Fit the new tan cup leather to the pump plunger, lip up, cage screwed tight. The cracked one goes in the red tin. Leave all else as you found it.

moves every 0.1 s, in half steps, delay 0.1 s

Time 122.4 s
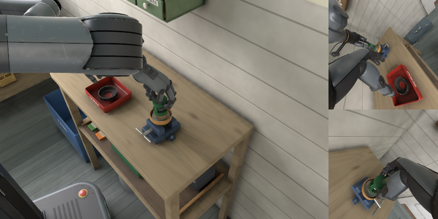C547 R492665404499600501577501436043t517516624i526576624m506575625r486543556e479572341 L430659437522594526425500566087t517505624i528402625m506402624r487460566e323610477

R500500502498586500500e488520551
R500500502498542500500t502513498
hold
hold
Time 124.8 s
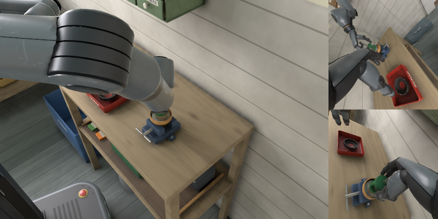C547 R492665404501600500483501599052t517512624i527581625m506581625r487540567e479558318 L430659436522594526425500566087t517505624i528402625m506402624r487460566e323609477

R502500502500396502500
R501498504500396502500
R501498504500396502500
R501498504500396502500
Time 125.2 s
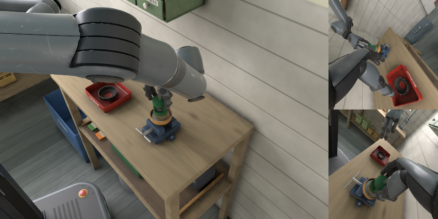C547 R492665404500600500419500559052t517512624i527581625m506581625r487540567e480564333 L430659436522594526425500566087t517505624i528402625m506402624r487460566e323609477

R501498504500396500500
R501498504500404500500
R500498504498440500500
R500498504498478500500
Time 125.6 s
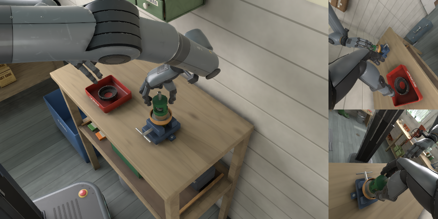C547 R492665405500600500400500498052t517512624i527581625m506581625r487540567e478569349 L430659437522594526425500566087t517505624i528402625m506402624r487460566e323609477

hold
hold
hold
hold
